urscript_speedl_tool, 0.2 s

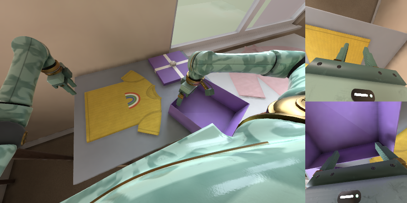R 174 441 305, 1 100 -1, -71 0 -70, 110. L -412 413 336, 0 100 0, -37 0 93, 45. Base. Head -25 58. Camera 533, 0 85 53, 100 0 0

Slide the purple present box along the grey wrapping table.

speedl(in_tool([-0.008, -0.001, 0.050, 0.00, 0.00, 0.00]), a=5) # right
rq_move(0) # right
speedl(in_tool([0.000, 0.000, 0.000, 0.00, 0.00, 0.00]), a=5) # left
rq_move(151) # left
set_base([0.000, 0.000, 0.00])
set_head([0.00, 0.00])
